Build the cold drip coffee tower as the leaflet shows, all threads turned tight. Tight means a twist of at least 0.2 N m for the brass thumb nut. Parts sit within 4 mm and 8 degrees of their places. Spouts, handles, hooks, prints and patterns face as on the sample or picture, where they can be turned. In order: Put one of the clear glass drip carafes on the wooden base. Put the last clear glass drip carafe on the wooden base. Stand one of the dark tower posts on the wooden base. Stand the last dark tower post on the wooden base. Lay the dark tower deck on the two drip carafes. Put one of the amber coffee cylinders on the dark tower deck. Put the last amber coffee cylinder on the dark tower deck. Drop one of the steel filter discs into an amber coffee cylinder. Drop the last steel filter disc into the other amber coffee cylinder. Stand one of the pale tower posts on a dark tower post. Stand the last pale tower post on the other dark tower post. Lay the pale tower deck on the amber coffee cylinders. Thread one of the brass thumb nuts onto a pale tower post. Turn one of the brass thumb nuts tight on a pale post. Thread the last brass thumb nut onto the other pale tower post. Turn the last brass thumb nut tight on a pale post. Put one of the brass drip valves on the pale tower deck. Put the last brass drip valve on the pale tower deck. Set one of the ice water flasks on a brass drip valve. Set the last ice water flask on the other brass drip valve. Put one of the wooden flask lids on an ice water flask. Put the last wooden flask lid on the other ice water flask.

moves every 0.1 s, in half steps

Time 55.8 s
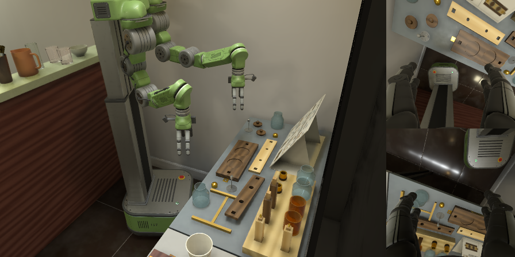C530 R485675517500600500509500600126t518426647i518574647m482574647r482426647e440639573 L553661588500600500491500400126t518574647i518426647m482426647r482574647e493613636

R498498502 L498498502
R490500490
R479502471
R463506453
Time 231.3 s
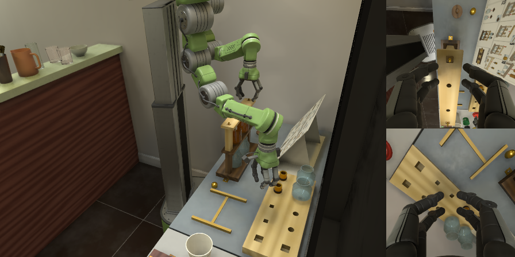C530 R559681454500600499471501596023t519480646i518520647m482520646r482480647e517619520 L563647570498600496588500452047t518531646i518468647m482468647r482531647e525606635

L535490523500472500500t500496500i500505500m500506499r500494499
L545498527500466500500t500499500i500500501m500500501r500500501
L549502529498462500500m500499500r500501500
L549506529498462500500i500499500m500498500r500502500
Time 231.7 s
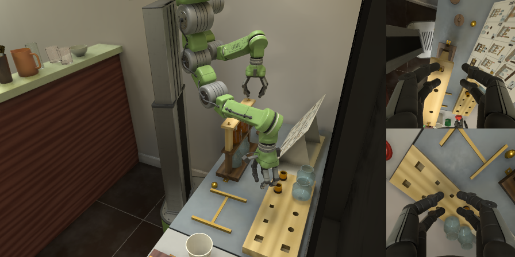C530 R559681454500600499471500596023t519480646i518520647m482520646r482480647e517619520 L572646575498600495597501476042t518529646i518471647m482471647r482529647e527607635

L549510529500462500500
L549518529500462498500
L549530529500462498500
L547548527498462498500
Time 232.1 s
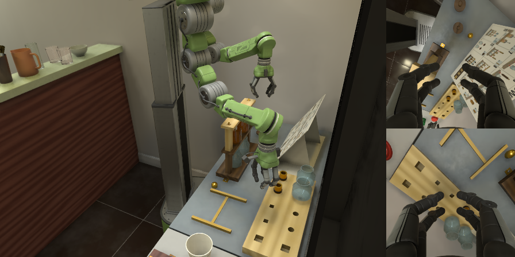C530 R559681454500600499471501596023t519480646i518520647m482520646r482480647e517619520 L584650581500600495600501505042t518529646i518471647m482471647r482529646e529610634

L547572527498464498500
L545588527500466498500
L541596525500468498500
L539598523498468498500
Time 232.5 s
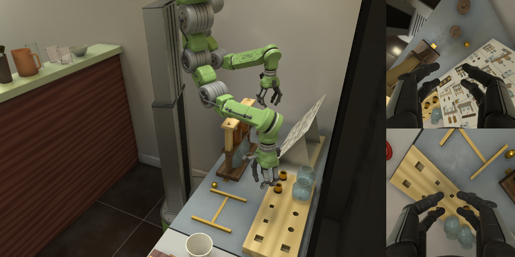C530 R559681454500600499471501596023t519480646i518520647m482520646r482480647e517619520 L594668586501600495595500530042t518529646i518471647m482471647r482529646e531619634

L539600523498468498500
L539600525498470498500
L539598525498470498500
L539598523498468498500
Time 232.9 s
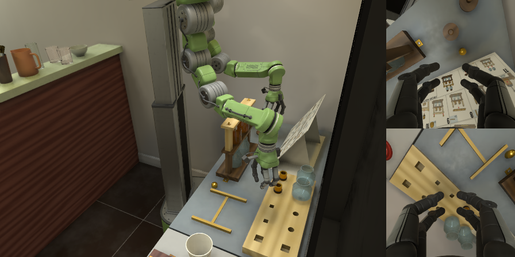C530 R559681454500600499471501596023t519480646i518520647m482520646r482480647e517619520 L602687590502600494587501549042t518529646i518471647m482471647r482529646e535624633

L539598523500468496500
L535590521500472496500
L528572517498478498500
L518550512498484498500
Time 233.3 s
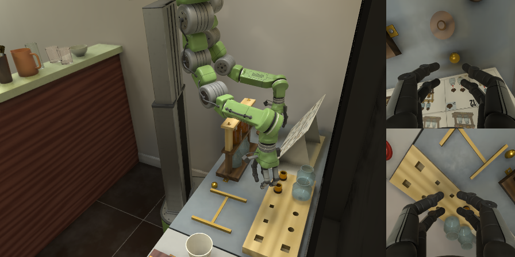C530 R559681454500600499471501596023t519480646i518520647m482520646r482480647e517619520 L611709595504600495573501569042t518529646i518471647m482471647r482529646e541626631

L510532508500490498500
L504516506
L502504504
L498500502500500498500
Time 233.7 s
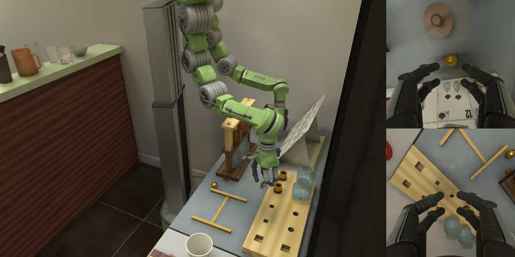C530 R559681454500600499471501596023t519480646i518520647m482520646r482480647e517619520 L613714596505600495569500572042t518529646i518471647m482471647r482529646e543626630

hold
hold
L498520502
L498538502
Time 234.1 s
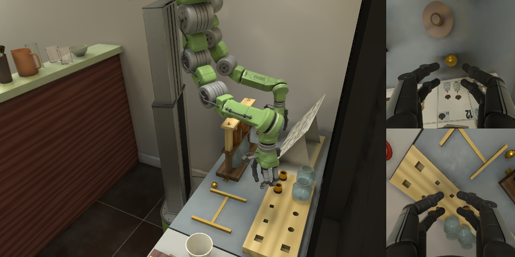C530 R559681454500600499471501596023t519480646i518520647m482520646r482480647e517619520 L613715596505600495569500572042t518529646i518471647m482471647r482529646e544626630

L500538502
L500530502
L498518502
hold
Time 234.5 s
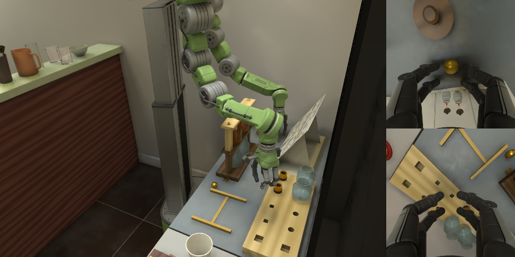C530 R559681454500600499471501596023t519480646i518520647m482520646r482480647e517619520 L613722596505600495569500572042t518529646i518471647m482471647r482529646e546626629

hold
hold
Lt500498500i500503500m500503500r500498500
Lt500492500i500508500m500508500r500492500
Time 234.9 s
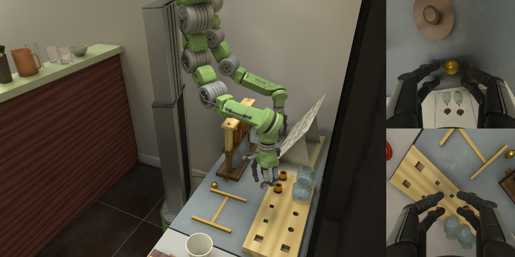C530 R558681454500600499471501596023t519480646i518520647m482520646r482480647e517619520 L613722596506600495569500572042t518529646i518471647m482471647r482529646e546626629

Lt500489500i500512500m500512500r500488500
Lt500489500i500512500m500512500r500488500
Lt500495500i500505500m500505500r500495500
Lt500496498i500508497m500505498r500495498
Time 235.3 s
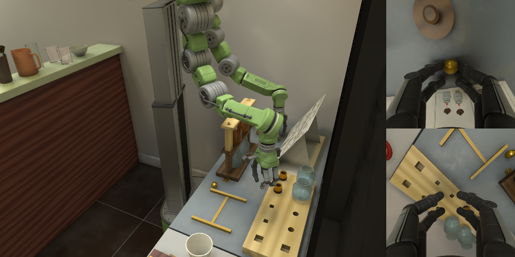C530 R559681454500600499471501596023t519480646i518520647m482520646r482480647e517619520 L613722596506600495569500572025t518520647i518479648m482483647r482517647e546626629

Lt500491496i500515493m500511495r500490495
Lt500487494i500520491m500515493r500485493
Li500518493
Lt500484495i500520493m500508497r500492497
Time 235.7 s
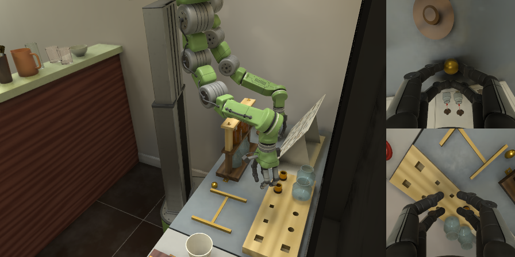C530 R559681454500600499471501596023t519480646i518520647m482520646r482480647e517619520 L613722596505600495569500572023t518520646i518481646m482494641r482507641e546626629

Lt500485495
hold
hold
L500474502
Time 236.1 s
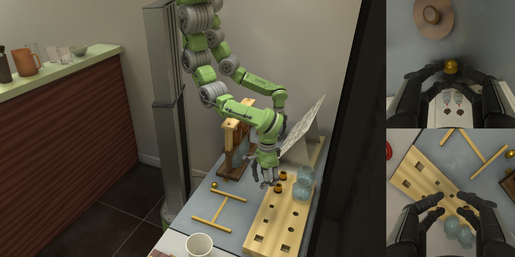C530 R559681454500600499471501596023t519480646i518520647m482520646r482480647e517619520 L613722596506600495569500572023t518519646i518480647m482494642r482506642e546626629

L500450504500498500500
L502430508500486500500
L502420516500474500500
L503416520500466500500
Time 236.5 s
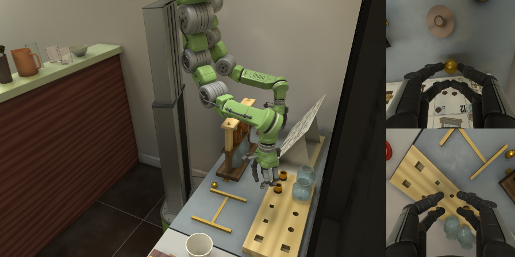C530 R559681454500600500471500596023t519480646i518520647m482520646r482480647e517619520 L613708597506600495562500579023t518519646i518480647m482494642r482506642e541626631

L505420522500464502500
L505420520500464502500
L505422520500464500500
L505422522500464500500
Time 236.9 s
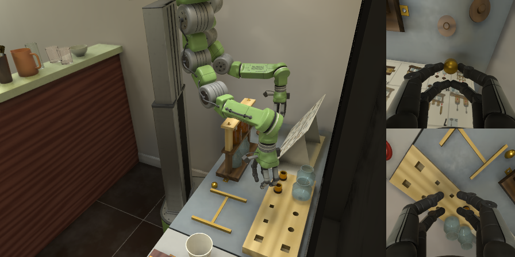C530 R559681454500600500471500596023t519480646i518520647m482520646r482480647e517619520 L614691602507600497539500592023t518519646i518480647m482494642r482506642e538625633

Re500502500 L505420522500464502500e504480502
Re500494500 L505420520500464502500e508486498
L505422520502464500500
L505422522502464500500
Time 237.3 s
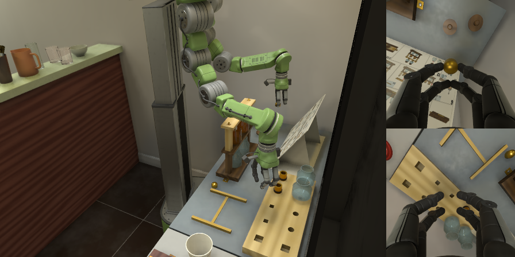C530 R559681454500600500471500596023t519480646i518520647m482520646r482480647e517619520 L616674606508600499513500599023t518519646i518480647m482494642r482506642e539622634

L505420522500464502500
L505420520500464502500
L505422520500464500500
L505422522500464500500
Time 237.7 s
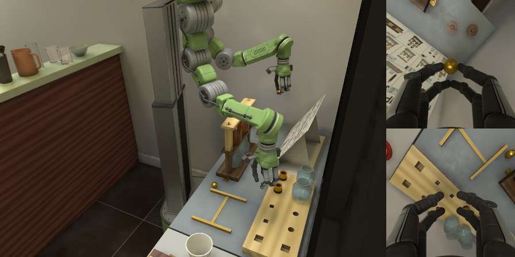C530 R559681454500600499471500596023t519480646i518520647m482520646r482480647e517619520 L617657610508600500486501599023t518519646i518480647m482494642r482506642e542618633

L503424522502464502500
L504436518502470502500
L504452514500478500500
L500470510500486500500
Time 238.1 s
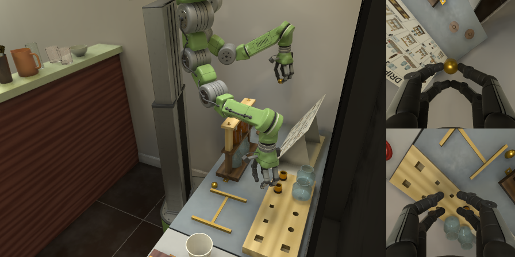C530 R559681454500600499471501596023t519480646i518520647m482520646r482480647e517619520 L618644614508600502465500594023t518519646i518480647m482494642r482506642e545611633

L500480506500492502500
L500488504500496502500
hold
hold
